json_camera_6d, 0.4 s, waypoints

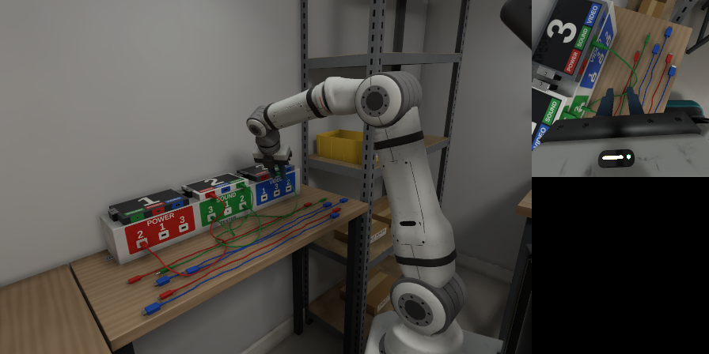R 42 -8 1040, 23 66 72, 92 10 -39, 24. Camera 481, -5 -95 -31
{"arm": {"position": [0.042, -0.008, 1.040], "rotation": [0.323, -0.747, 0.581, 0.917, 0.095, -0.386], "gripper": 0.024}}

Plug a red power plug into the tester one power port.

{"arm": {"position": [0.127, -0.018, 1.110], "rotation": [0.500, -0.717, 0.486, 0.792, 0.152, -0.591], "gripper": 0.024}}
